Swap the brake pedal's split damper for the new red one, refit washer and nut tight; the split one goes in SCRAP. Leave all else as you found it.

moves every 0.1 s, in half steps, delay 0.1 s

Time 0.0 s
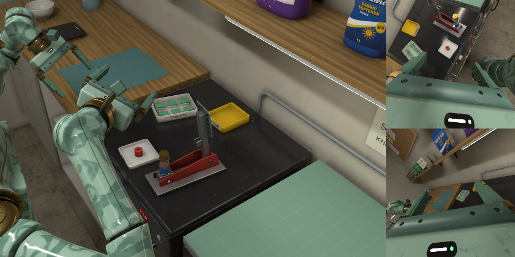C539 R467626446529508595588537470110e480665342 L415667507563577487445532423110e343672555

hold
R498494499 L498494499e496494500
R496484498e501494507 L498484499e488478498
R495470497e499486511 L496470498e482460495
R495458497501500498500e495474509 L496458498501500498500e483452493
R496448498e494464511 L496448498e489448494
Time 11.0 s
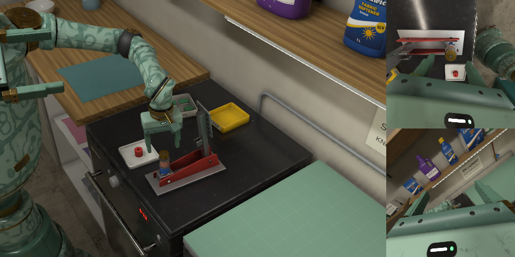C539 R443592409591508540535537414110e373637337 L480708479500600500405500470070e450656545

L498528499
hold
L500504500
hold
L498500499500500500460
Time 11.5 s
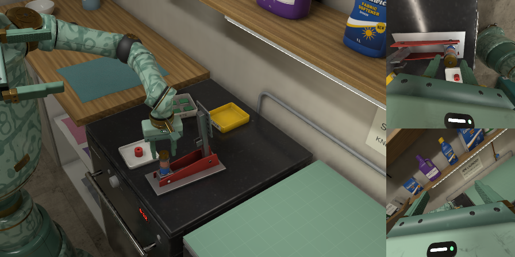C539 R443592409591508540535537414110e373637337 L481713479500600500404500473048e450659544

L497498501500500500460
L497498501500500500490
L497498501500500500490
L497498501500500500490
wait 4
L497498501500458500500
L499498502498414499500
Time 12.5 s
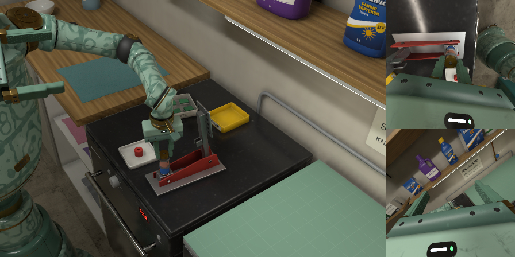C539 R443592409591508540535537414110e373637337 L481714479500600500404500473028e450659544

L499498502499396497500
L499498502501396498500
L499498502501394498500
L499498502501396498500
L499498502502396496500
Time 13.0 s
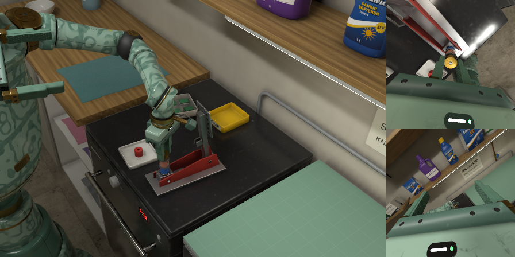C539 R443592409591508540535537414110e373637337 L481714479499600499463499407028e450656545

L499498502502398496500
L499498502501396498500
L499498502501396498500
L498498504501398498500
L498498504501398498500
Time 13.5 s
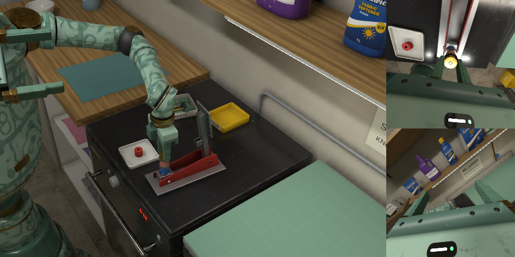C539 R443592409591508540535537414110e373637337 L481713479500600499557499418028e451653545

L498498504501396498500
L498498504501396498500
L498498504501396498500
L498498504501398498500
L498498504502396496500
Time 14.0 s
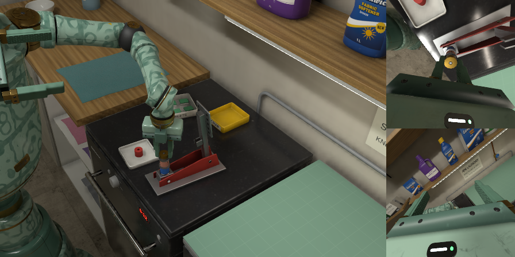C539 R443592409591508540535538414110e373637337 L481713479499600499600501501028e452649545

L498498504502396496500
L498498504501396498500
L498498504501398498500
L498498504501398498500
L498498504504396497500
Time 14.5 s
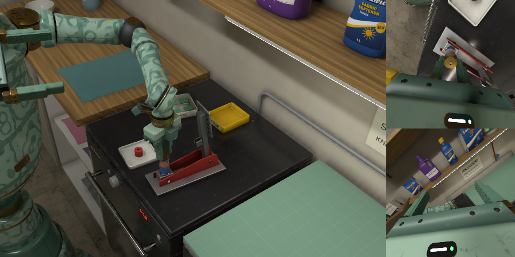C539 R443592409591508540535538414110e373637337 L481713479500600499555501584028e453645545

L498498504504398497500
L498498504501396498500
L498498504501396498500
L498498504501398498500
L498498504501398498500
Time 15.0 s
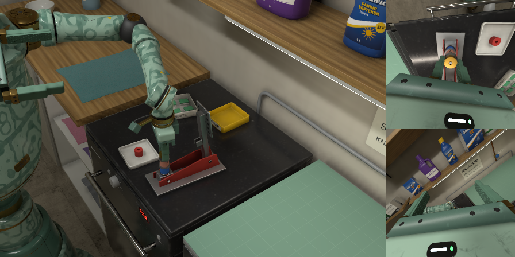C539 R443592408591508540535538414110e373637337 L481713478500600499460501591028e454642544

L498498504503406499500
L498498504503442499500
L498498504503480499500
hold
hold
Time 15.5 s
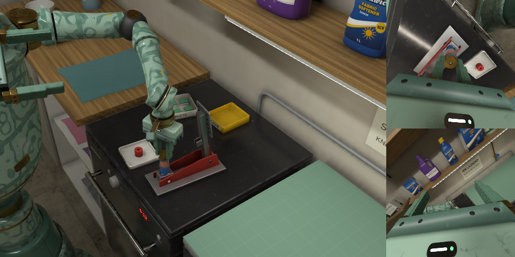C539 R443592409591508540535538414110e373637337 L481713478500600499412500548028e454639543

L498498504501500498510
hold
hold
hold
L500500500502526501500
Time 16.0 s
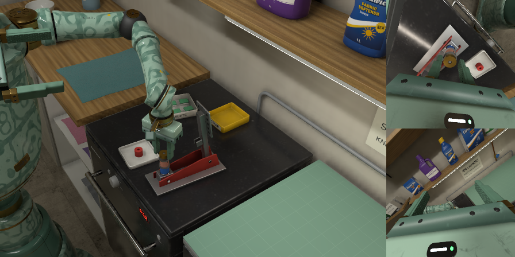C539 R443592409591508541535537414110e373637337 L480713479500600500412501548038e454639544

L500500500501568503500
L499500502499598502500
L499498502499606502500
L500498500501608503500
L501500498501608503500
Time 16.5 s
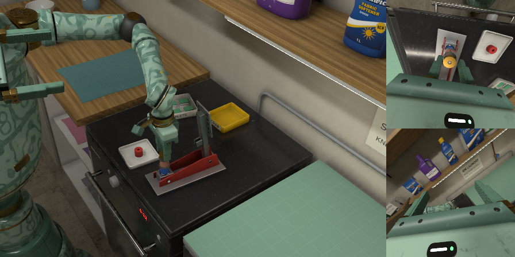C539 R443592409591508540535537414110e373637337 L480713479500600500459500591038e454642544

L498500499499608502500
L497498501499608502500
L497500501499608502500
L500500500500608500500
L500500500500608500500
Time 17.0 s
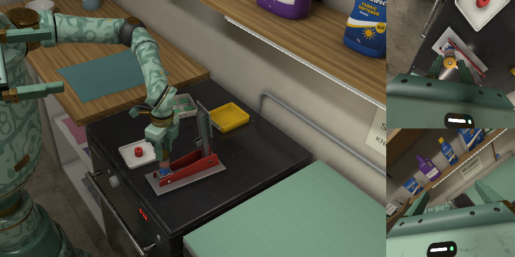C539 R443592409591508540535537414110e373637337 L480713479500600499557501582038e453646545

L500500500501606503500
L500498500501606503500
L498498499499608502500
L498500499500608500500
L500500500500608500500
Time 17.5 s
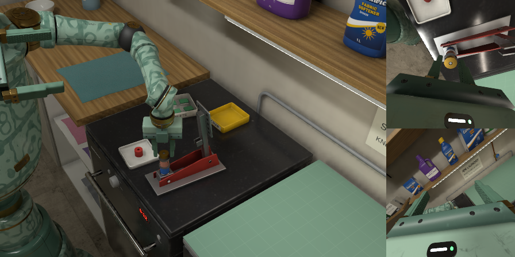C539 R443592409591508540535537414110e373637337 L481713479499600499600501494038e452650545

L500500500499608502500
L499500502501608503500
L497498501500608500500
L500498500500608500500
L500500500501610503500
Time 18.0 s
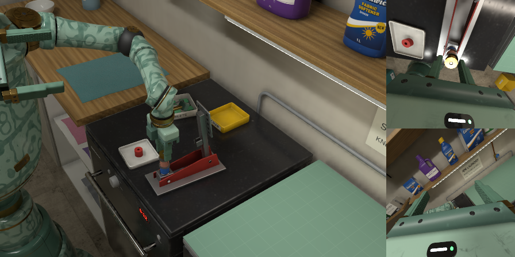C539 R443592409591508540535537414110e373637337 L481713479500600500546500411038e451654545

L500500500501608503500
L497500501499606502500
L497498501499606502500
L500498500499608502500
L500500500499608502500
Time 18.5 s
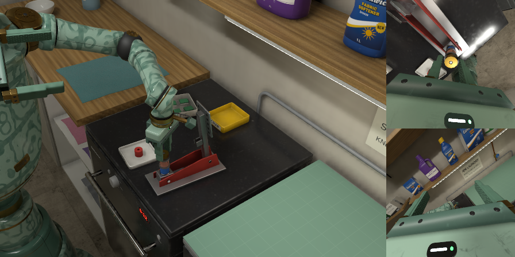C539 R443592409591508540535537414110e373637337 L480713479499600500448500415038e450658545

L500500500500608500500
L500498500500608500500
L500498500499584502500
L498500499499540502500
L500500500500510500500
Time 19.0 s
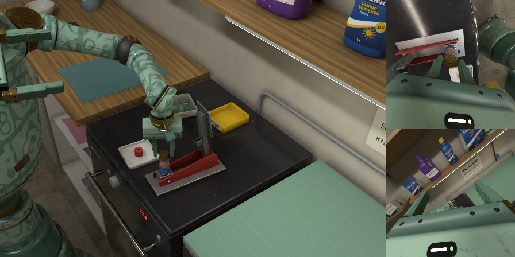C539 R443592409591508540535537414110e373637337 L481713479500600500400500493038e449661544

hold
L499500502500500500462
hold
hold
hold
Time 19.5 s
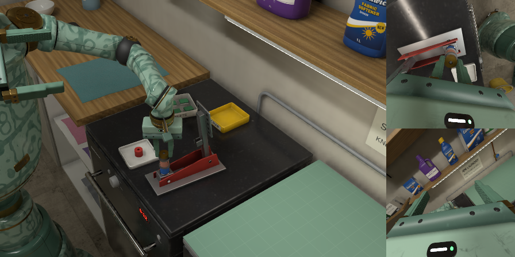C539 R443592409591508540535537414110e373637337 L481713479500600500400500498028e449661544

L499498502500474500500
L499498502501430498500
L499498502501402498500
L499498502501394498500
L499498502502392496500
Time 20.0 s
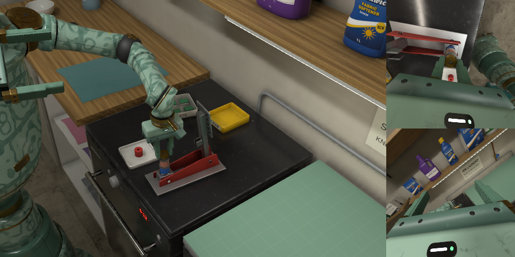C539 R443592409591508540535537414110e373637337 L481713479499600499415499447028e449660544

L499498502502392496500
L501498503502392496500
L501498503502390496500
L501498503502392496500
L501498503502394496500
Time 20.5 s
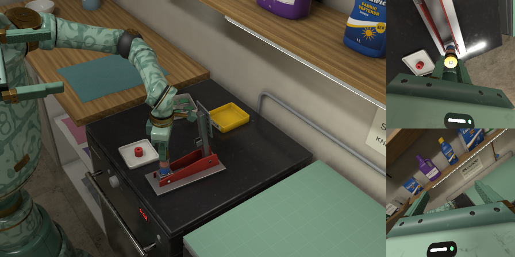C539 R443592409591508540535537414110e373637337 L480713479499600499503499400028e450656545

L500498504503392499500
L500498504503390499500
L500498504503394499500
L502498505501392498500
L501498507504392497500
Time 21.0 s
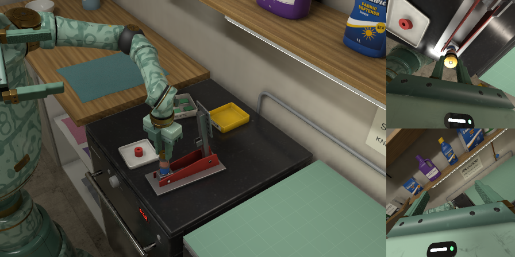C539 R443592408591508540535538414110e373637337 L481713478499600499586500450028e451652545

L499498506504390497500
L499498506501392498500
L499498506501394498500
L499498506502392496500e504474500
L499498506504392497500
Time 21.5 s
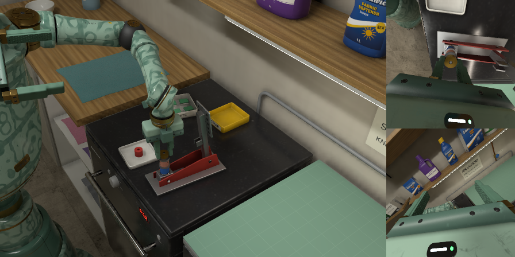C539 R443592408591508540535538414110e373637337 L481713478500600499588501548028e452648545

L499498506503390499500
L499498506501392498500
L496498507502394496500
L496498507504394497500
L497498505503392499500
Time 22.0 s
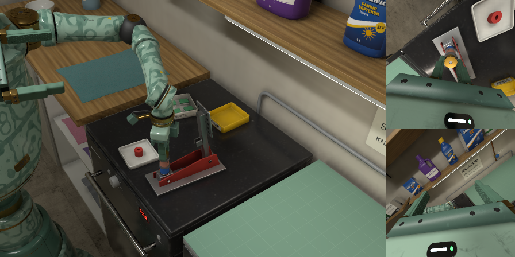C539 R443592408591508540535538414110e373637337 L481713479501600499504501600028e453643545

L497498505503390499500
L497498505503394499500
L497498505503392499500
L497498505503416499500
L497498505503460499500
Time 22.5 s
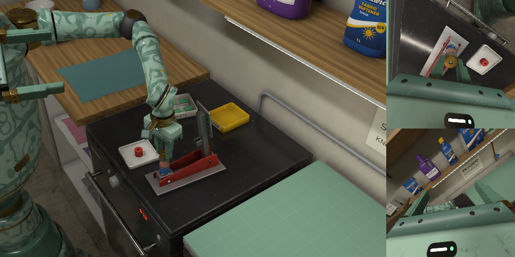C539 R443592409591508540535538414110e373637337 L481713479500600499414500551028e454638543

hold
hold
L498498504500502500510
hold
hold
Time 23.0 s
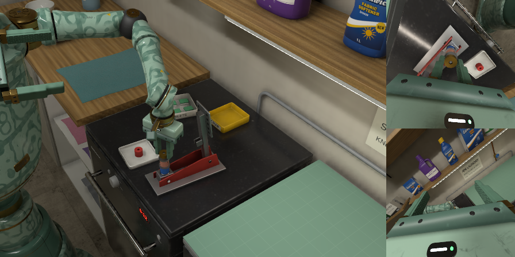C539 R443592409591508540535538414110e373637337 L481713479500600499412500548038e454638544

L499500502
L500500500503508499500
L500500500502546501500
L498498499499586502500
L497500501499604502500
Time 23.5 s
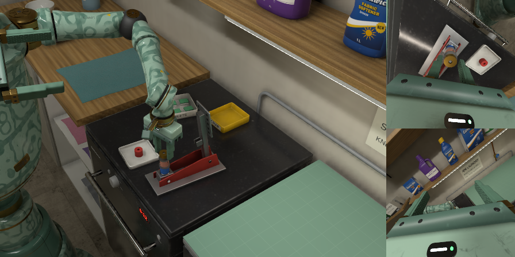C539 R443592409591508540535537414110e373637337 L481713479500600500426500567038e454638543

L500500500499608502500
L500500500501608503500
L500498500500608500500
L498498499500608500500
L498498499501608503500
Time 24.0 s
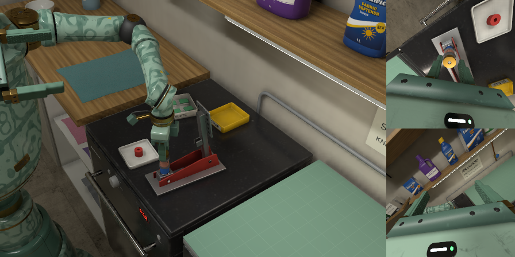C539 R443592409591508540535537414110e373637337 L481713479500600499519500598038e453643545

L498500499501610503500
L500500500499608502500
L499500502499606502500
L499500502500608500500
L498500499502610501500
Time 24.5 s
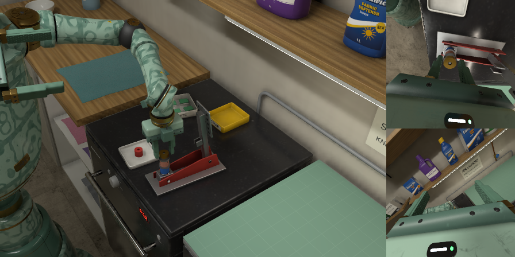C539 R443592409591508540535537414110e373637337 L481713479500600499594500534038e453647545

L500498500501608503500
L500500500499608502500
L500500500499608502500
L498500499500608500500
L498498499500608500500
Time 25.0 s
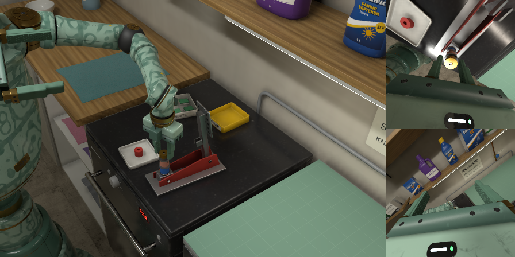C539 R443592409591508540535537414110e373637337 L481713479499600500578500437038e452651545

L498498499501608503500
L500498500501608503500
L499500502499606502500
L500500500499606502500
L500500500500608500500
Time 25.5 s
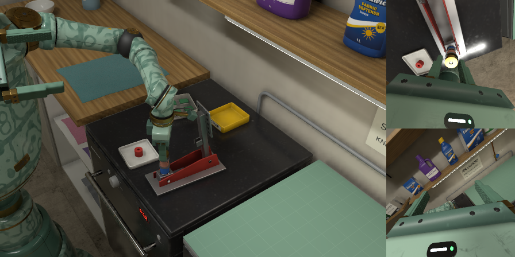C539 R443592409591508540535537414110e373637337 L481713479499600500486500401038e451655545

L498500499500608500500
L497498501499608502500
L500498500499608502500
L500500500501608503500
L500500500501600503500
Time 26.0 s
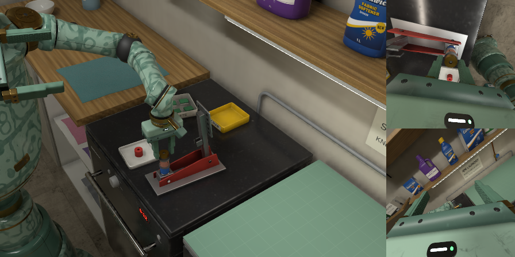C539 R443592409591508540535537414110e373637337 L481713479500600500408500460038e449659545

L500500500500564500500
hold
L499498502500502500500
L499498502500500500462
hold
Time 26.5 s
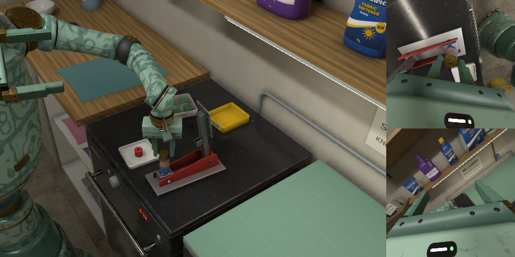C539 R443592409591508540535537414110e373637337 L481713479500600500400500498038e449661544

hold
hold
L498498499500492500500
L498498499500454500500
L498498499498412499500
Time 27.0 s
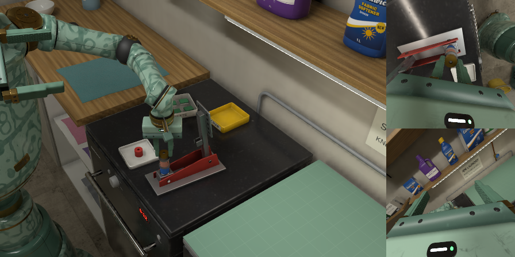C539 R443592409591508540535537414110e373637337 L481713479500600500400500491028e449661544

L500498500499394497500
L500498500501394498500
L500498500501394498500
L502498501502392496500
L502498501502392496500
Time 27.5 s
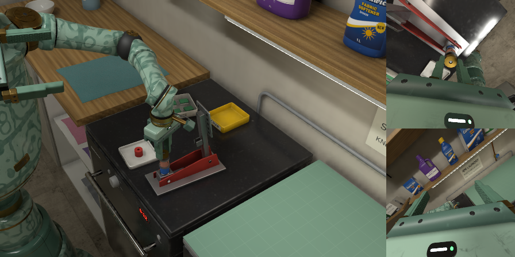C539 R443592409591508540535537414110e373637337 L480713479499600499453499412028e450657545

L504500502502392496500
L503500504502392496500
L503500504502392496500
L503500504504392497500
L502500505504392497500
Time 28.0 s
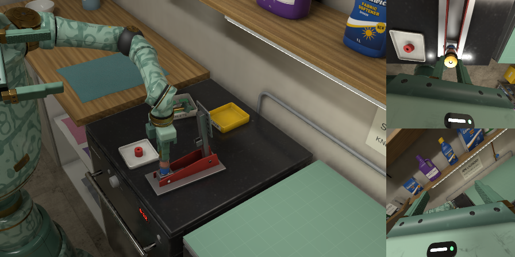C539 R443592408591508540535538414110e373637337 L480713479499600499551499414028e451653545

L502500505504392497500
L502500505504392497500
L501498507502390496500
L501498507501392498500
L501500507501392498500
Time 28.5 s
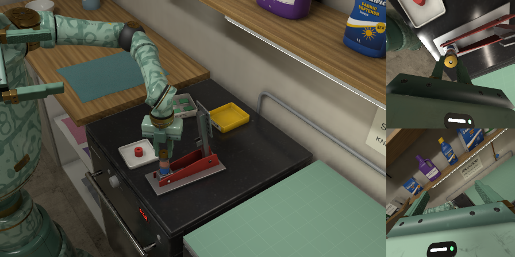C539 R443592408591508540535538414110e373637337 L481713478500600499600500499028e452649545

L499500506503390499500
L498500508504392497500
L498500508504392497500
L498500508501392498500
L496500507501394498500
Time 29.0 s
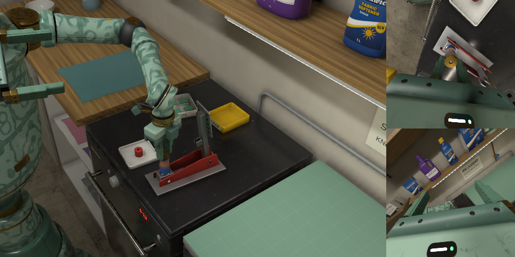C539 R443592408591508540535538414110e373637337 L481712478500600499552501586028e453645545

L496500507503394499500
L496500507503392499500
L496500507503390499500
L497500505503394499500
L497500505503392499500e505476491
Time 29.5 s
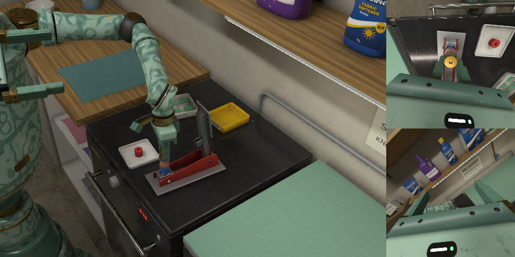C539 R443592409591508540535538414110e373637337 L481712479500600499453501588028e454642545

L497500505503400499500
L497500505503438499500
L498500504503478499500
hold
hold
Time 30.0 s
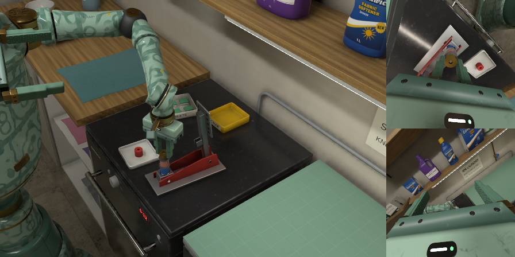C539 R443592409591508540535538414110e373637337 L481712479500600499412500548028e454638544

L498500504502502501510
hold
hold
L499498502501500498500
L498498499501508498500
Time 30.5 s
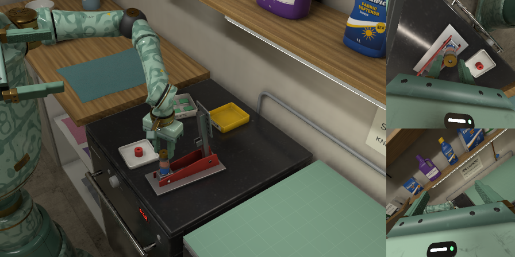C539 R443592409591508540535537414110e373637337 L481713479500600500412500548038e454638543

L498498499500546500500
L500500500499586502500
L499500502501604503500
L500500500501606503500
L498500499499608502500
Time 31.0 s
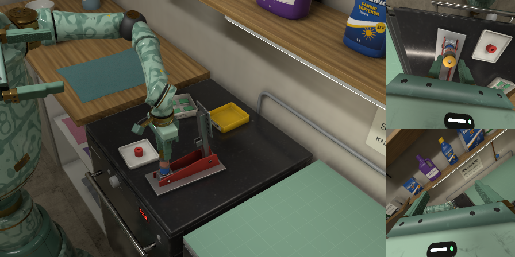C539 R443592409591508540535537414110e373637337 L481712479500600500459500591038e454640544

L498500499499608502500
L500500500501608503500
L500500500501608503500
L498500499499608502500
L498498499500608500500
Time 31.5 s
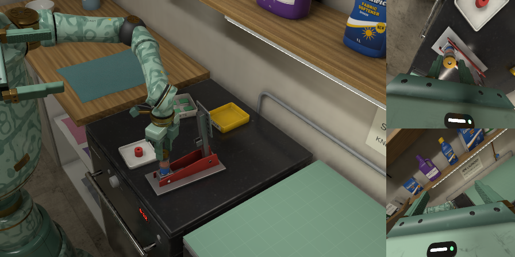C539 R443592409591508540535537414110e373637337 L481713479499600500557501582038e453644545

L499500502500608500500
L500500500499608502500
L500500500501606503500
L498500499502608501500
L498500499499608502500
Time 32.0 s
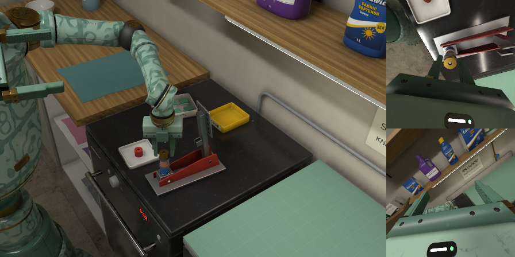C539 R443592409591508540535537414110e373637337 L481713479500600500600500494038e452648545

L500498500499610502500
L499500502499610502500
L498500499500608500500
L498500499500608500500
L500498500500606500500
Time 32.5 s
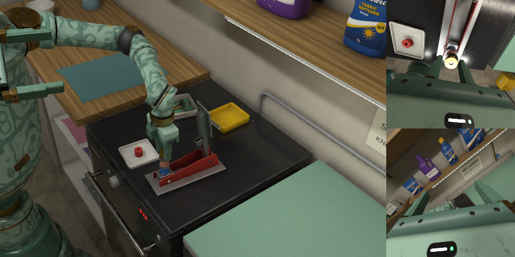C539 R443592409591508540535537414110e373637337 L481713479500600500546500411038e451653545

L499500502501608503500
L500500500501608503500
L498500499499608502500
L500498500499608502500
L499498502499608502500
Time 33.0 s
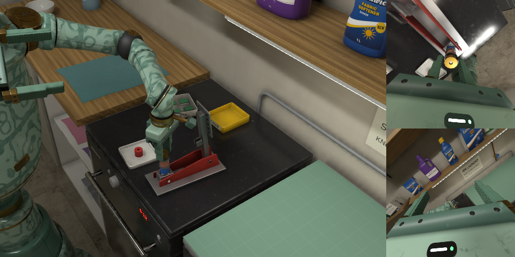C539 R443592409591508540535537414110e373637337 L481713479500600500448500415038e450656545

L499500502499608502500
L500500500500608500500
L498500499500600500500
L498500499500564500500
hold
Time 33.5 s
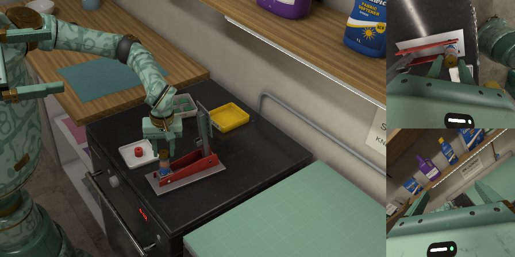C539 R443592409591508540535537414110e373637337 L481713479500600500400500494038e449660544

L500498500500502500500
L500498500500500500462
hold
hold
hold
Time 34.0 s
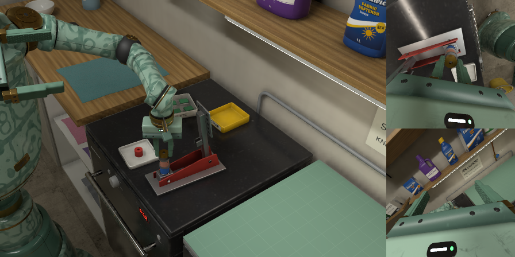C539 R443592409591508540535537414110e373637337 L481713479500600500400500498028e449660544

L500500500500492500500
L500500500500454500500
L500500500501412498500
L499500502501396498500
L500500500499394497500
